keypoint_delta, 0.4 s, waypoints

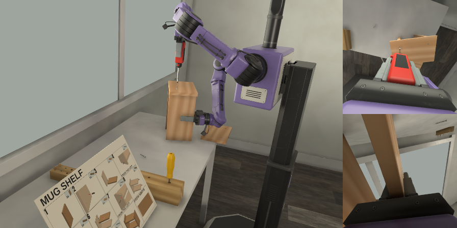R 103 556 1496, -100 -1 -4, 4 0 -100, 22. L 59 204 1495, 0 100 0, 27 0 96, 46. Base. Camera 1458, 3 34 94, 100 -7 0

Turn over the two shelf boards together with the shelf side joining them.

R499499501502502477500502521 L500510499498500491503500510 B500500500
